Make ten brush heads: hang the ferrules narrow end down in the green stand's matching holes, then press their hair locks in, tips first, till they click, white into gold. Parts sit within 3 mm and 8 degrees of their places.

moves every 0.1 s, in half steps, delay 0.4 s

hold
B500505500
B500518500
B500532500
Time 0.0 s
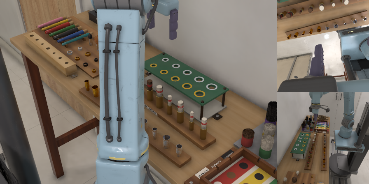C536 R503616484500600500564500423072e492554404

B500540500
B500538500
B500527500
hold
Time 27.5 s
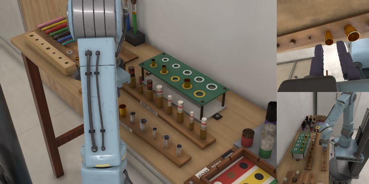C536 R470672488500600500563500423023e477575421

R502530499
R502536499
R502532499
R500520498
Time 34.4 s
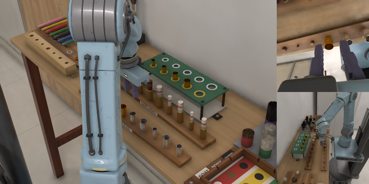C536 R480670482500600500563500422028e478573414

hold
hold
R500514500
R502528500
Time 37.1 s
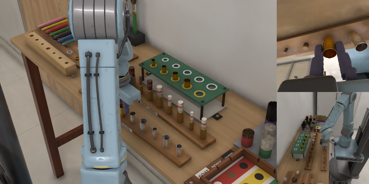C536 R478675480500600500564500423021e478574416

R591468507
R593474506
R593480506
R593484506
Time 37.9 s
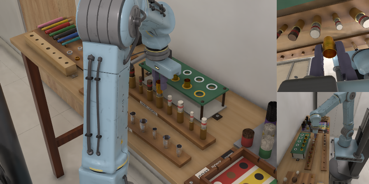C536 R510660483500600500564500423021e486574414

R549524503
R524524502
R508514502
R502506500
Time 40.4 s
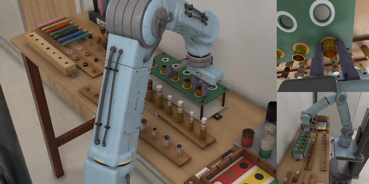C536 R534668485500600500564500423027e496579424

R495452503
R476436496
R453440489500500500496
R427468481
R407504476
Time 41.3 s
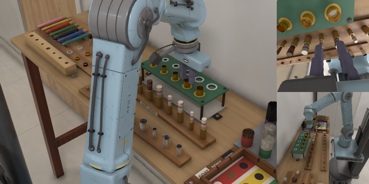C536 R519657481500600500564500423023e487574413

R415540478
R427540481
R447532488
R467524492
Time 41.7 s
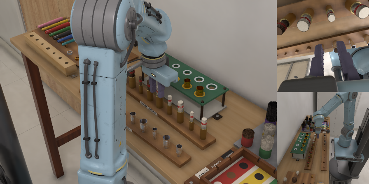C536 R498665475500600500563500423023e481572407

R484512496
hold
R500500500
hold
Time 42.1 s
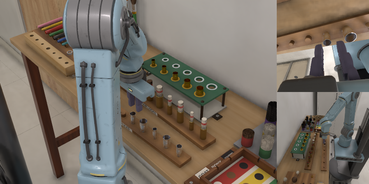C536 R486672471500600500563500423023e479572407

R500502500
R500514500
R500528500
R502534499
R503532497
R502520499
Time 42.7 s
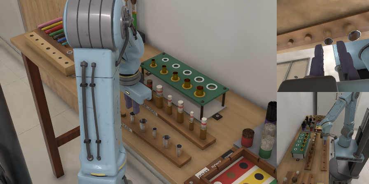C536 R485674471500600500563500423023e479572408

R500508500
hold
hold
R500500500500500500488
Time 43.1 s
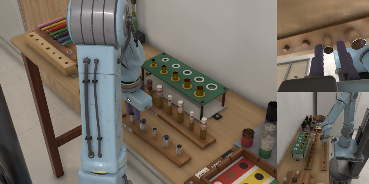C536 R486680471500600500564500423023e480573412

hold
hold
hold
hold
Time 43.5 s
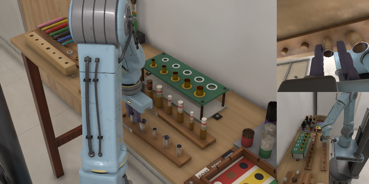C536 R486680471500600500563500423023e480573412

R500500500500500500493
R500500500500500500504
hold
hold
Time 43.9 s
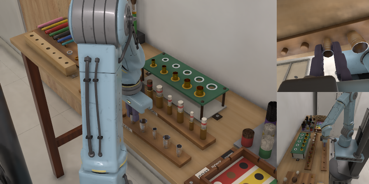C536 R486680471500600500563500423016e480573412

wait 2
R500476500
R503448503
R519428517
R535420533
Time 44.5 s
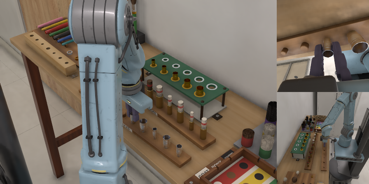C536 R486680471500600500563500423016e480573412

R553428547
R564442558
R574460569
R578470572
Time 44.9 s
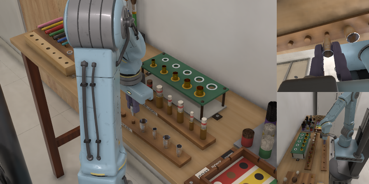C536 R488668473500600500564500423016e479572406

R578482572
R581490575
R579502574
R578512572
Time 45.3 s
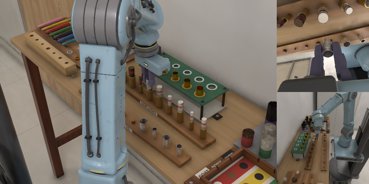C536 R502656487500600500564500423016e485574416

R567528563
R554540550e529538560
R532540530
R515534516
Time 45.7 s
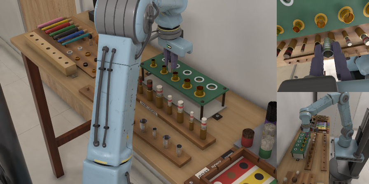C536 R518655503500600500564500423016e494581432

R505520503
hold
hold
hold
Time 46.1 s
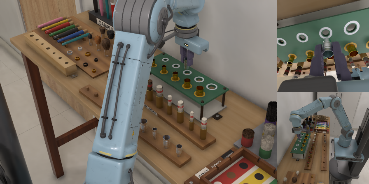C536 R528662512500600500564500423016e498588441

hold
R498502500
hold
R500506500
R500510500
R500512500
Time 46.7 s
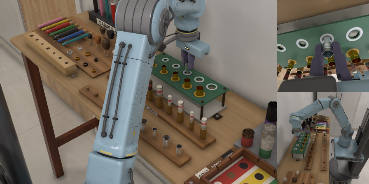C536 R528664513500600500564500423016e498588441

R500512500
R500512500
R500512500
R500508500
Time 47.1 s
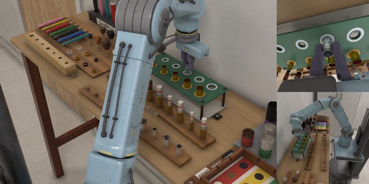C536 R528666513500600500564500423016e498588442

R500504500
hold
hold
R500500500500500500510
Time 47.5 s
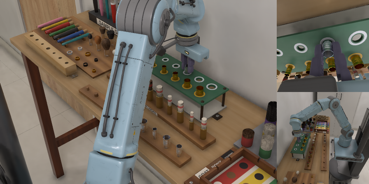C536 R528668513500600500564500423016e499589442

R500500500500500500506
hold
hold
hold
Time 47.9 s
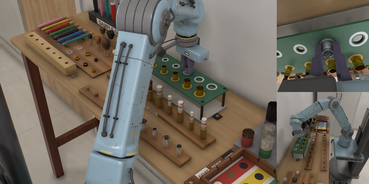C536 R528668513500600500564500423022e499589442

hold
R500476500
R496452499
R485436484
R471438464500500500506
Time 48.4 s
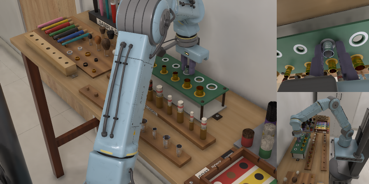C536 R528668513500600500564500423022e499589442

R455462440
R444496425
R439518420
R439524420
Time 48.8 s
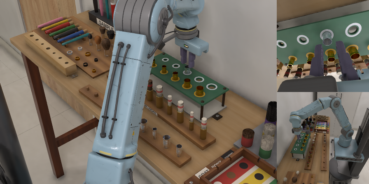C536 R525657509500600500564500423022e495584436

R439528418
R439530420
R439532420
R440536422
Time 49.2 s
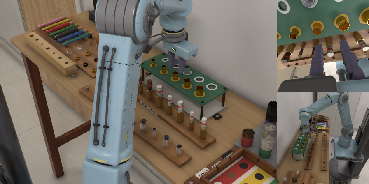C536 R513659492500600500563500423028e488576421

R447536430
R457532440
R467526457
R480520473
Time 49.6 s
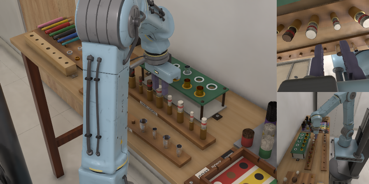C536 R502665476500600500563500423028e481572407

R491512488
hold
hold
hold
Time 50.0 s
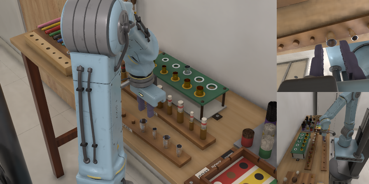C536 R493671464500600500563500423028e479571401

R500514500
R500530500
R502536499
R502532499
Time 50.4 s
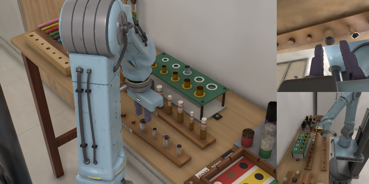C536 R493673463500600500563500423028e479570401

R500520498
R500508498
hold
hold
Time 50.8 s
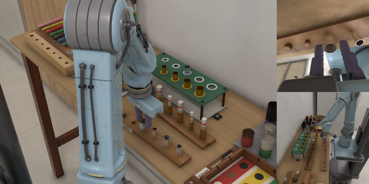C536 R493680463500600500563500423028e480571406

R500500500500500500488
hold
hold
hold
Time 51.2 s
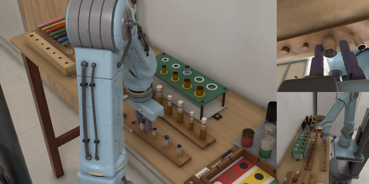C536 R493680463500600500563500423028e481571407

hold
R500500500500500500493
hold
R500500500500500500504
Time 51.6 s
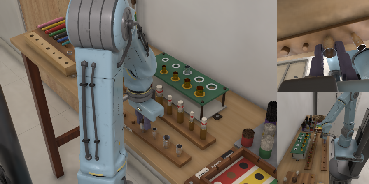C536 R493680463500600500563500423021e480571406

hold
hold
hold
R500476500
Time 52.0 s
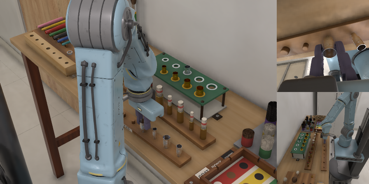C536 R493680463500600500563500423021e480571406

R505450503
R523432514
R547428528
R567434536
R580448544
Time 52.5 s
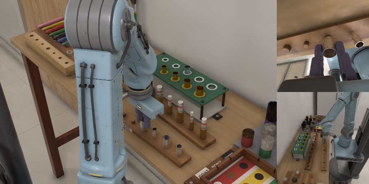C536 R493675463500600500563500423021e479571403

R587462547
R589470550
R591478550
R593486551
